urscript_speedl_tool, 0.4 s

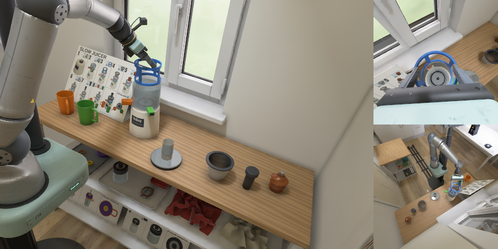R -110 386 1044, 56 74 38, 56 0 -83, 87. Camera 749, 8 54 84, 99 -14 0

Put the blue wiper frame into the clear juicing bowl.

speedl(in_tool([-0.005, 0.000, 0.006, -0.01, -0.05, 0.00]), a=5)
rq_move(1)
